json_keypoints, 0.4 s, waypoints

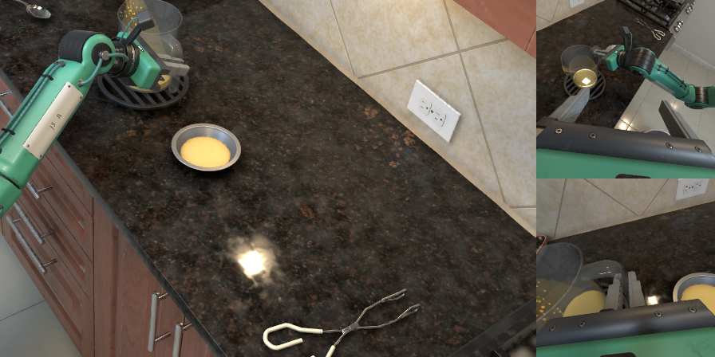R 791 -81 112, 90 -1 -44, -2 -100 -3, 10. L 576 129 317, 29 -74 -61, -90 -42 9, 110. Camera 92 -1051 1012, 51 50 -69, 79 -60 15
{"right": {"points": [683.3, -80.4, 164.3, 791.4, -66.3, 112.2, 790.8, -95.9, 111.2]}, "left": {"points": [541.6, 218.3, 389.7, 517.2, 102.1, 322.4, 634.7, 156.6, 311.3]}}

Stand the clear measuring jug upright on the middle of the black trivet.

{"right": {"points": [682.7, -81.1, 160.7, 790.8, -71.4, 108.6, 790.3, -91.4, 107.8]}, "left": {"points": [541.6, 218.7, 389.7, 517.2, 102.6, 322.3, 634.8, 157.1, 311.3]}}
